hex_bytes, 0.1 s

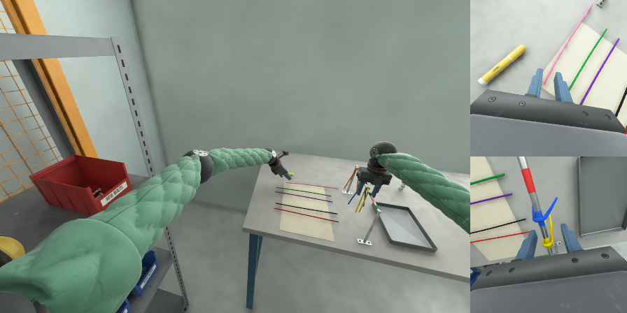R 583 569 664, 0 100 0, 96 0 -27, 48. L 312 667 932, 65 75 12, 16 2 -99, 24. Head 24 29. Camera 721, 0 49 87, 100 1 0

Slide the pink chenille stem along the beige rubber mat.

8008008008008008009047B780686A7F58037FCD4A800800
